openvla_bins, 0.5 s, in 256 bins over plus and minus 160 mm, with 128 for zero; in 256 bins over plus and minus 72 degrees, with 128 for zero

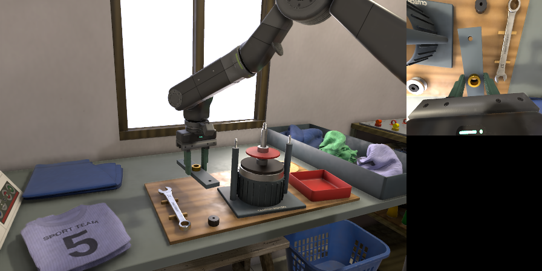R -21 100 836, -1 96 28, -88 12 -46, 42. Base. Camera 423, 2 -96 -28

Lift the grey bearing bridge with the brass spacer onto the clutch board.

127 169 140 128 128 128 74 128 128 128
